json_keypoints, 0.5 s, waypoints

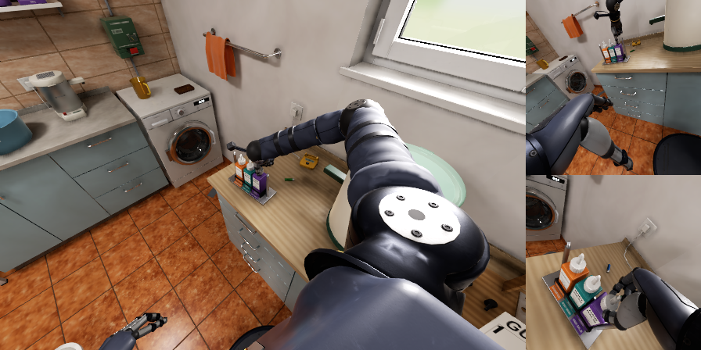R 555 -467 159, 7 3 -100, 47 -88 0, 16, tips 15 24 125, 16 66 126, 7 44 69, -10 41 63, -21 40 56. L 303 120 146, -18 -29 -94, -66 74 -10, 96, tips 15 12 123, 21 -106 124, 4 -106 125, -13 -107 122, -28 -104 102. Base. Head -44 47. Camera 108 -56 776, 49 -47 -73, -69 -72 0
{"right": {"points": [546.5, -471.1, 278.7, 546.2, -451.5, 159.0, 563.1, -483.1, 159.1], "thumb": [15.0, 24.2, 124.9], "index": [16.5, 65.8, 125.5], "middle": [6.5, 44.2, 69.1], "ring": [-10.1, 40.8, 62.5], "little": [-21.3, 40.2, 56.4]}, "left": {"points": [324.0, 154.1, 259.1, 264.4, 162.6, 140.1, 341.4, 76.6, 152.0], "thumb": [15.0, 12.0, 123.1], "index": [21.1, -105.7, 124.2], "middle": [4.0, -106.2, 125.3], "ring": [-12.5, -106.9, 121.5], "little": [-28.1, -104.4, 102.2]}, "base": [0.0, 0.0, 0.000], "head": [-0.766, 0.821]}

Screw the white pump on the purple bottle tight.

{"right": {"points": [546.4, -470.7, 279.3, 545.0, -449.0, 159.6, 564.0, -484.5, 159.7], "thumb": [5.3, 22.6, 124.1], "index": [24.5, 69.1, 125.6], "middle": [6.5, 44.2, 68.6], "ring": [-10.2, 40.7, 62.2], "little": [-21.2, 40.3, 56.0]}, "left": {"points": [323.9, 154.3, 259.0, 264.3, 162.7, 140.1, 341.3, 76.8, 152.0]}, "base": [0.1, 0.0, 0.000]}
